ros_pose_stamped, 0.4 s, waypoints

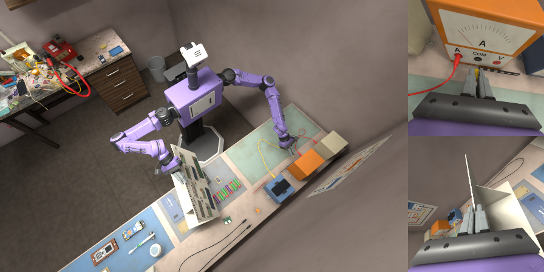R 485 -369 390, 81 9 -58, -27 -82 -50, 7. L 690 332 56, 76 0 -64, 0 -100 0, 9. Base. Camera 752 -381 1363, -37 22 -90, 59 80 -5
right_pose: {position: {x: 0.4847, y: -0.3694, z: 0.3898}, orientation: {x: -0.854, y: 0.244, z: -0.426, w: 0.171}}
right_gripper: {position: 0.0068}
left_pose: {position: {x: 0.6898, y: 0.3315, z: 0.0565}, orientation: {x: -0.907, y: 0.001, z: -0.421, w: 0.001}}
left_gripper: {position: 0.0094}
base: {forward: 0.0000, left: 0.0000, turn_left: 0.000}

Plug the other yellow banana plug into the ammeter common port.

right_pose: {position: {x: 0.4843, y: -0.3691, z: 0.3907}, orientation: {x: -0.854, y: 0.244, z: -0.426, w: 0.173}}
right_gripper: {position: 0.0003}
left_pose: {position: {x: 0.7045, y: 0.3300, z: 0.0582}, orientation: {x: -0.907, y: 0.001, z: -0.421, w: 0.001}}
left_gripper: {position: 0.0004}
base: {forward: 0.0002, left: 0.0000, turn_left: -0.001}
